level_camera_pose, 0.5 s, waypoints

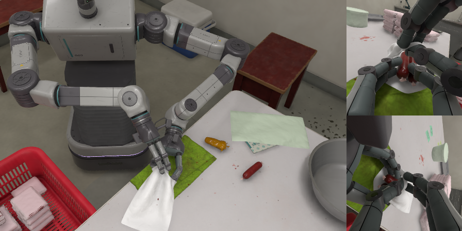R 8 861 587, 44 65 -61, 21 -74 -64, 0, tips 0 -3 146, 12 6 148, -12 6 147. L 11 911 577, -18 24 -95, -98 -17 15, 14, tips 0 15 145, 12 -12 146, -12 -20 147. Camera 948, 3 73 68, 100 -4 0
R502715397544565439521426436000t500500500i500500500m500500500 L503728394482524405402483515014t500500500i500500500m500500500

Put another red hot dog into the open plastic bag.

Rt500515492i500488494m500488494 L503728395482524405402483515028t500508500i500491501m500499499
